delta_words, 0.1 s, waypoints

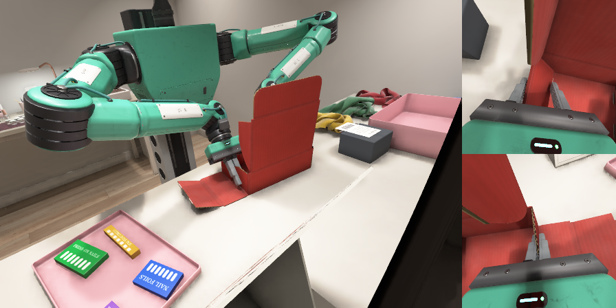R -9 375 554, 34 75 -56, -86 0 -52, 3. L 171 357 671, 33 80 -50, -84 1 -55, 50. Base. Camera 1184, -4 46 89, 100 9 0

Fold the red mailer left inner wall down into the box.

R left 3 down 11 away 2 tipaway 3 tipleft 2 open 1 L right 0 tipaway 0 close 1 B500500499
